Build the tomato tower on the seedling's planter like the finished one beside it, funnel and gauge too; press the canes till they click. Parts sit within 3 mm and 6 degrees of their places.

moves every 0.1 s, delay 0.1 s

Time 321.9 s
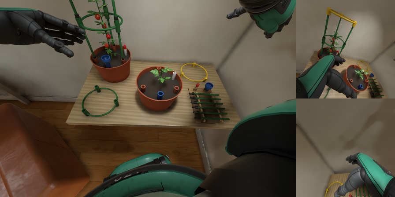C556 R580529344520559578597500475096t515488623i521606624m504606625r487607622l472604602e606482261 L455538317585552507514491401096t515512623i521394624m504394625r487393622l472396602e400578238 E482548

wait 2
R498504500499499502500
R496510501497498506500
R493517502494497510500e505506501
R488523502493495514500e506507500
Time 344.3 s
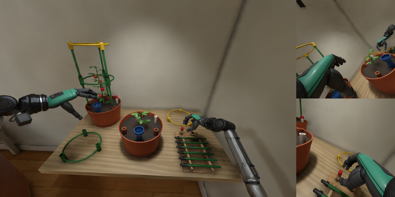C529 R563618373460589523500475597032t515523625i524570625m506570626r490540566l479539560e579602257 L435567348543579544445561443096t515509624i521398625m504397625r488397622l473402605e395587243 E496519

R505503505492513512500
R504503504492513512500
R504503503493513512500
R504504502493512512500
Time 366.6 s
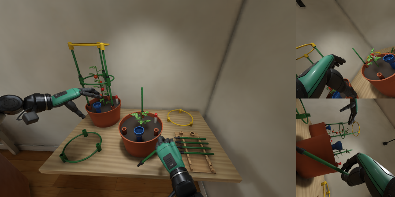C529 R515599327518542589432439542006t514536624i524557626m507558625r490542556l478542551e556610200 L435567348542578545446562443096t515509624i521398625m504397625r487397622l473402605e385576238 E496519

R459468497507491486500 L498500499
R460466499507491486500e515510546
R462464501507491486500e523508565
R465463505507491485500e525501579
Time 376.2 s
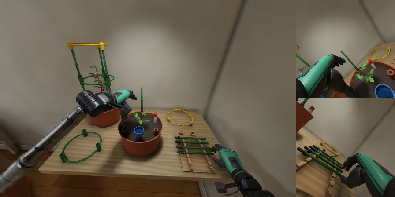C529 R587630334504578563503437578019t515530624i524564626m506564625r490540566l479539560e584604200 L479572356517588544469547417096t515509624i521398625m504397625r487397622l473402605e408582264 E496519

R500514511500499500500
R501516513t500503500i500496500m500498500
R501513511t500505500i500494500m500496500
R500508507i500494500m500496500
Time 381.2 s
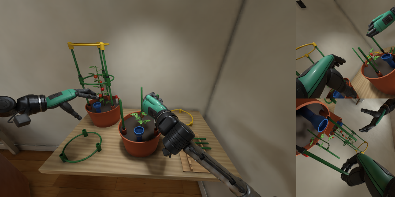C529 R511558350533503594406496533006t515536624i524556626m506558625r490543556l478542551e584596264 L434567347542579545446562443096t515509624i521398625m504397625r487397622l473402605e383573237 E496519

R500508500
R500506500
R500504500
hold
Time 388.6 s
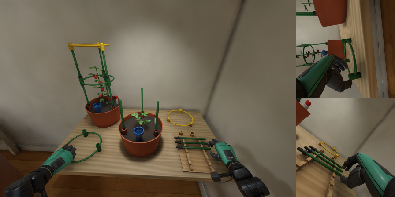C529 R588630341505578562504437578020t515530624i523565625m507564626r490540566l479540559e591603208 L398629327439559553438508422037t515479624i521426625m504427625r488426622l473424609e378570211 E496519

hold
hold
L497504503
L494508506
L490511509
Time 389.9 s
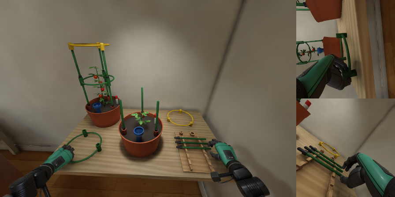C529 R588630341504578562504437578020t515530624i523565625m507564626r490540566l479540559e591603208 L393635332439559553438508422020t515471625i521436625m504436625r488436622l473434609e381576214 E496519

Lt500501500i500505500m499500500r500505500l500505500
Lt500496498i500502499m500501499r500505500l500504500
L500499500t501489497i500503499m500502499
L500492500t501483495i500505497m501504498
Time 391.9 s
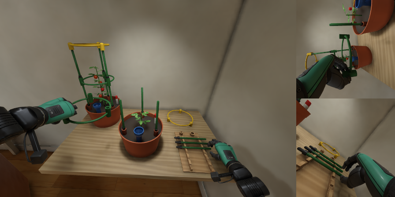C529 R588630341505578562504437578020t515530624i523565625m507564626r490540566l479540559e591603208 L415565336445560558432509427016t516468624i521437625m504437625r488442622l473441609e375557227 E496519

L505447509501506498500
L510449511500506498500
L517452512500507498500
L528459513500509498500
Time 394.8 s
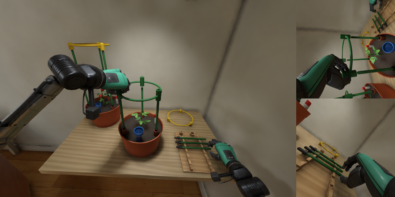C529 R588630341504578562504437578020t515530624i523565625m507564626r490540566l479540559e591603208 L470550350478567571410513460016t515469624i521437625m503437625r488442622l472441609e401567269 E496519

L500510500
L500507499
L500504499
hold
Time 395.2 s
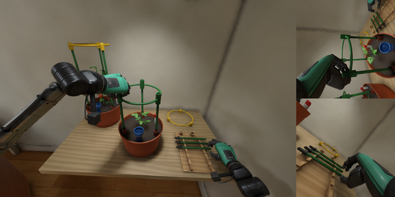C529 R588630341504578562504437578020t515530624i523565625m507564626r490540566l479540559e591603208 L470553350478567571410513459016t515469624i521437625m503437625r488442622l472441609e401568268 E496519

hold
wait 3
R500504504 L500504500t501491498i500506498m501504499
R500508508501499500500 L500508500t500497499i500502499m500501499
R500513512 L500507500t500501500i500499500m500499500r500499500l500499500
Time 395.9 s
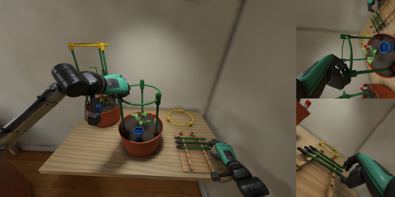C529 R588630342505578562504437578020t515530624i523565625m507564626r490540566l479540559e591603209 L470554350478567571410513459016t515469624i521437625m503437625r488442622l472441609e400569268 E496519

R500516514t500503500i500499500m500496499 L500503500t500501500i500498500m500499500r500498500l500498500
R500513511t500505500i500497500m500494499 L500501500t500502500i500498500m500499500r500497500l500497500
R500508507m500494500 Lt500502500i500498500m500498500r500497500l500497500
R501504503t500504500i500497500m500495500 Lt500506500i500495500m500494500r500493500l500493500
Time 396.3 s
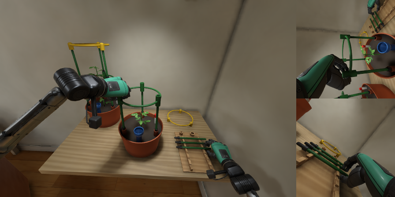C529 R588637347504578563503437577014t515533624i523563625m507560625r490540566l479540559e589606215 L470556350478567571410513459020t515471624i521435625m504435625r488440622l472438609e400570267 E496519

Rt500504500i500496500m500495500 Lt500507500i500493500m500493500r500489500l500489500
Rt500499500m500499500 Lt500506500r500489500l500489500
R500500500i500496500m500500499
R500499500i500496500 L500499499
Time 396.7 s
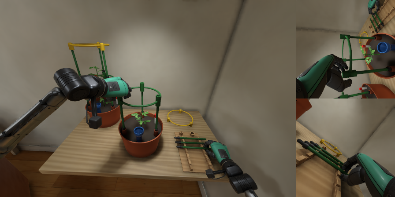C529 R588637348504577563503437577008t515535625i523559625m507558626r490540566l479540559e589606215 L470556350478567571410513459033t515477624i521429625m503429625r488430622l472428609e400570267 E496519

R500492500i500496500 L502495494
R500483500t500505499i500500499m499497499 L503489489
R497469501501499499500t501511497i500499499m499495499r500501498l500500498 L504485485499500499500
R493459503501499497500t501515495i499498498m499493497r500500497e515493502 L503483484499500497500t500503500i500497500m501497500r500497500l500497500
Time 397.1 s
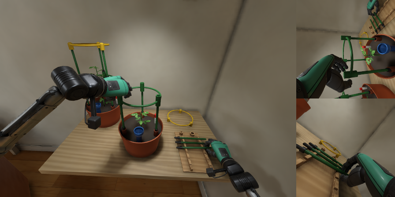C529 R588632348504577563503437577008t515534624i524557625m506558625r490540566l479540559e591604215 L471553347478567571410513459035t515478624i521428625m503428625r488427622l472426609e400568267 E496519

R487453507502498493500t502513496i499496499l501500497e513494509 L496482489498500493500t500509500i500492500m501491500r500492500l500492500
R481451511503497489500i499495498m500493497r500500497 L487482494497500489500t500514500i500487500m500486500r500487500l500486500
R477451514503496487500i499494498r500500497l501501498 L479482499496500485500t500517500i500484500m500483500r500484500l500484498
R475452516504495485500t500511497l500500498 L475482502495501483500t500518500i500482500m500483500r500482500l500485496
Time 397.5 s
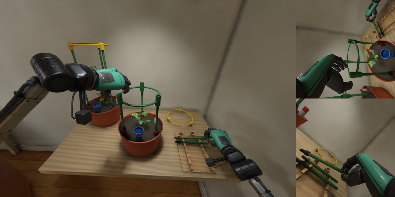C529 R582612352511574566492434575006t516536624i523558625m506557625r490540562l479540556e596602221 L468545343487571569412523459055t515488624i521418625m504417625r488417622l472414610e397567265 E496519

R475453518504494484500r500500497l500500498 L472481504495501482500t500518500i500485501m500483500r500485500l500487495
R476454520504494483500 L470479504495500482500r500488500
R476454521505494483500r500501497l500501498 L467478505495500482500i500494500
R476455521505494483500 L466477505495500482500
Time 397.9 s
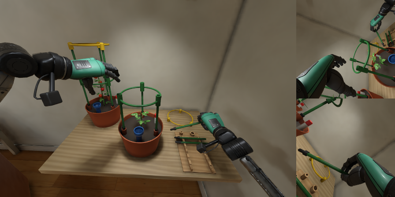C529 R571591360523566571470435570006t515536624i523557625m506557625r490540559l479540554e600598236 L457537344508577563420543457094t515508624i521400626m504399626r487399622l472399604e393568260 E496519

R476455521505495483500 L465477505495500482500
R476455521505494482500r500501498l500501498 L465477505495500483500
R476455522505494482500 L467479505495501483500
R476455522505494482500 L471480504496501482500
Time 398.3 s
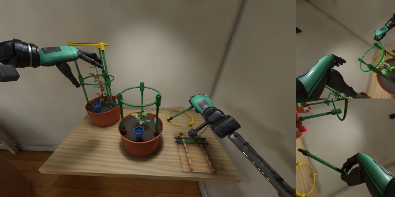C529 R561571370533553578448441562006t515536624i523557625m506557625r490541557l478541552e602590254 L442527346529577557434559454095t515509624i521399626m504398625r487397622l472399604e392567259 E496519

R474456521505494483500r500502499 L478485503496500483500
R473456520505494483500 L485491502496500486500
R472456518505494483500 L492496501497500490500
R471457517505494483500 L497498500498500494500
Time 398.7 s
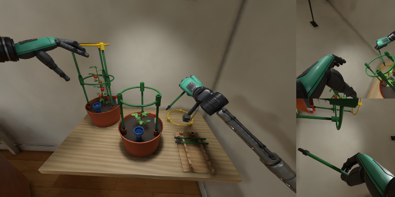C529 R550551379539538584429454554006t515536624i523557625m506557625r490543556l478542551e598579271 L434521347547571552449570451095t515509624i521399626m504398625r487397622l472399604e392569259 E496519

R469458516504494484500 L500499500499500497500
R467458515504494485500
R464459512504494485500
R462461510504495486500
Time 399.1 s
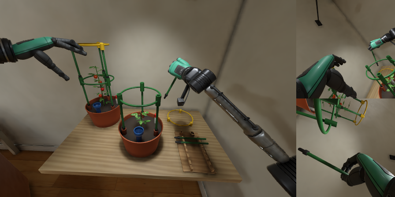C529 R537532386540523589416470545006t515536624i523557625m506557625r490543556l478542551e589567284 L434521347550570551452572450095t515509624i521399626m504398625r487397622l472399604e393569259 E496519

R460462507504495487500
R458464505504495487500
R456466502503495488500
R454469500503496490500
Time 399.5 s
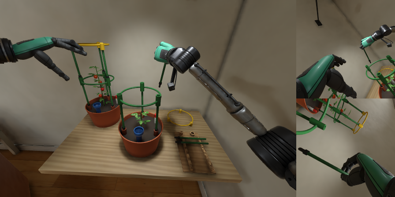C529 R519516389537510592409486538006t515536624i523557625m506557625r490543556l478542551e577555293 L434521347550570551452572450095t515509624i521399626m504398625r487397622l472399604e393569259 E496519

R453472497503497491500
R453477494502497492500
R461486493502498494500
R471495494502498496500
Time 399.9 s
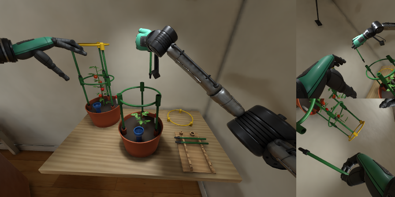C529 R501505388534503594406496535006t515536624i523557625m506557625r490543556l478542551e566547297 L434521347550570551452572450095t515509624i521399626m504398625r487397622l472399604e393569259 E496519

R484503496
R495507498500499499500
R499506500
hold
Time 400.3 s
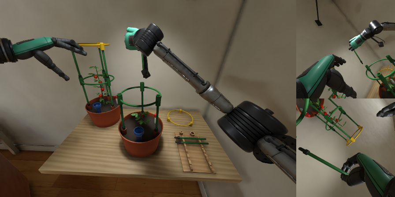C529 R493506387533500594406500533006t515536624i523557625m506557625r490543556l478542551e561547297 L434521347550570551452572450095t515509624i521399626m504398625r487397622l472399604e393569259 E496519

hold
hold
hold
hold
R501498499498498501500
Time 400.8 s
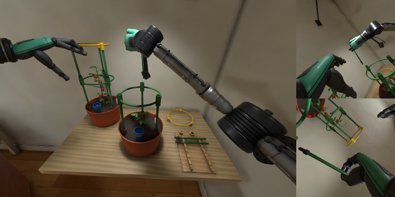C529 R492506387533500595405500533006t515536624i523557625m506557625r490543556l478542551e561547298 L434521347550570551452572450095t515509624i521399626m504398625r487397622l472399604e393569259 E496519

R502496499495495501500
R502492498492491501500
R503489498489489502500t499511496i499496499
R502491497489489502500
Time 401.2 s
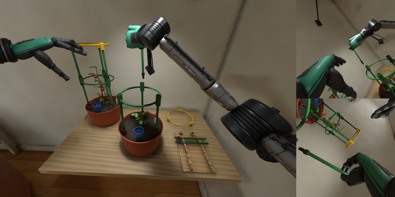C529 R493504387521511597402501521006t515536624i523557625m506557625r490543556l478542551e563543298 L434521347550570551452572450095t515509624i521399626m504398625r487397622l472399604e393569259 E496519

R502496498492491502500
R501502499496495501500
R501507500498498500500
R500506500
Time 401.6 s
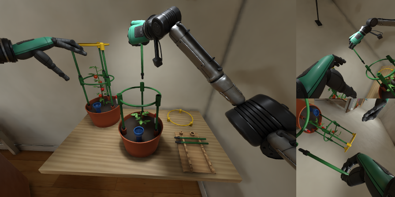C529 R493504386512519597401501512006t515536624i523557625m506557625r490543556l478542551e565542297 L434521347550570551452572450095t515509624i521399626m504398625r487397622l472399604e393569259 E496519

hold
hold
hold
hold
R499505498
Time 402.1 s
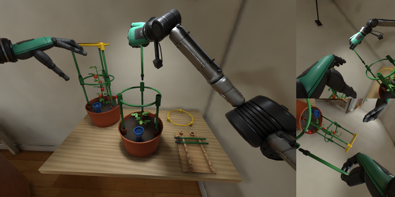C529 R493505386512519597401501512006t515536624i523557625m506557625r490543556l478542551e565542297 L434521347550570551452572450095t515509624i521399626m504398625r487397622l472399604e393569259 E496519

R498509497
R499511498
R499509499
R500506499
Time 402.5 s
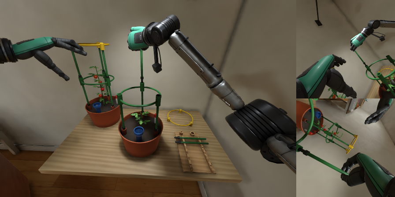C529 R492509385513519597401501513006t515536624i523557625m506557625r490543556l478542551e566544297 L434521347550570551452572450095t515509624i521399626m504398625r487397622l472399604e393569259 E496519

hold
hold
R500499500
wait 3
R500503499
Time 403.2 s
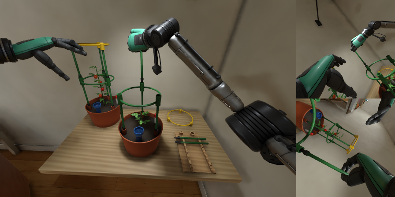C529 R492510385513519597401501513006t515536624i523557625m506557625r490543556l478542551e566545297 L434521347550570551452572450095t515509624i521399626m504398625r487397622l472399604e393569259 E496519

R500506499t499508498i500496499m500495498
R500507500t500503499i500499499m500498499
R500506500t500499500i500501500m500501500e504501499
R500504500t500499500i500502500m500502500
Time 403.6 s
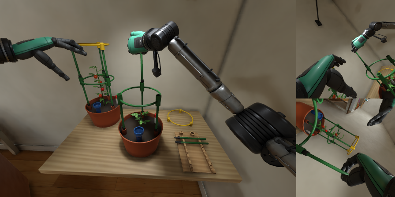C529 R492513385513520597401501513008t515535624i523558625m506557625r490543556l478542551e567547297 L434521347550570551452572450095t515509624i521399626m504398625r487397622l472399604e393569259 E496519

R501501499t500499500i500502500m500502500 L501500500
R499499492t500498500i500503500m500502500 L506499504500499500500
R498497485t500495500i500506500m500506500r500499501l500499501 L512497510
R500497481500500501500t500494500m500507500r500499502l500500503 L523495519498498501500
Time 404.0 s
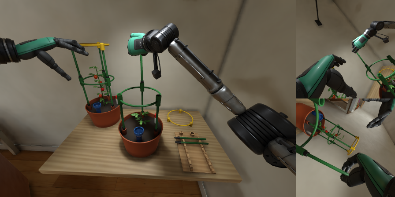C529 R492513383512519597401501512012t515533624i523560625m507560625r490543556l478542551e568547297 L436521349550570552452572449095t515509624i521399626m504398625r487397622l472399604e393569259 E496519

R504500481500501502500t500498500i500502501m500503500r500498506l500499504 L533493526497496502500
R515508487499502503500t500499500m500501500r500499504l501497504 L540492530497495503500
R527517493498503505500r500497504l501498505 L543492532496493504500
R537525496497504507500i501500500r500498503 L543492534494492505500
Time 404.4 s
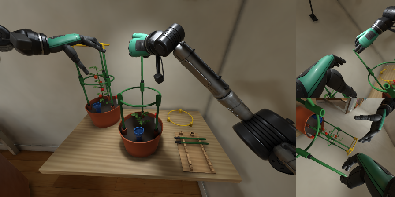C529 R498516376514521597401496515020t515529624i523564626m507565625r490541561l478539556e575553295 L452518362543575550453566442095t515509624i521399626m504398625r487397622l472399604e402561272 E496519

R541530498497505509500r500499503 L543492535494491505500
R543531499497506510500r500500502l500500502 L543493535494491504500
R543532500497506510500r500500502 L543495534495492504500
R542533500497506510500r500500502 L544496531495492504500
